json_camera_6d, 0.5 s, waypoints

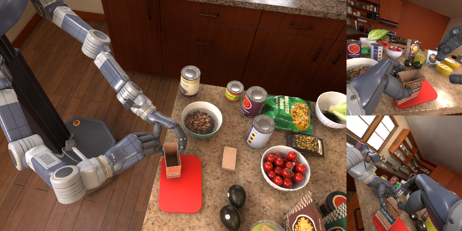R -76 91 785, 52 11 85, 62 -73 -28, 30, tips 16 24 124, 21 69 126, 4 69 125, -12 70 122, -27 72 109. L -8 114 886, 16 99 1, -96 16 21, 48, tips 17 -16 125, 21 -81 126, 4 -76 126, -13 -73 122, -27 -72 109. Camera 885, 0 -56 -83
{"right": {"position": [-0.076, 0.091, 0.785], "rotation": [-0.589, -0.673, 0.447, 0.622, -0.731, -0.281], "gripper": 0.030, "thumb": [0.016, 0.024, 0.124], "index": [0.021, 0.069, 0.126], "middle": [0.004, 0.069, 0.125], "ring": [-0.012, 0.070, 0.122], "little": [-0.027, 0.072, 0.109]}, "left": {"position": [-0.008, 0.114, 0.886], "rotation": [-0.209, 0.040, -0.977, -0.964, 0.157, 0.213], "gripper": 0.048, "thumb": [0.017, -0.016, 0.125], "index": [0.021, -0.081, 0.126], "middle": [0.004, -0.076, 0.126], "ring": [-0.013, -0.073, 0.122], "little": [-0.027, -0.072, 0.109]}}

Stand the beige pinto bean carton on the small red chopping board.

{"right": {"position": [-0.077, 0.091, 0.785], "rotation": [-0.589, -0.673, 0.448, 0.622, -0.731, -0.281], "gripper": 0.030, "thumb": [0.016, 0.024, 0.124], "index": [0.021, 0.069, 0.126], "middle": [0.004, 0.069, 0.125], "ring": [-0.012, 0.070, 0.122], "little": [-0.027, 0.073, 0.109]}, "left": {"position": [-0.008, 0.114, 0.885], "rotation": [-0.210, 0.039, -0.977, -0.964, 0.157, 0.213], "gripper": 0.075, "thumb": [0.016, -0.001, 0.124], "index": [0.021, -0.092, 0.125], "middle": [0.004, -0.092, 0.125], "ring": [-0.013, -0.091, 0.122], "little": [-0.027, -0.091, 0.108]}}
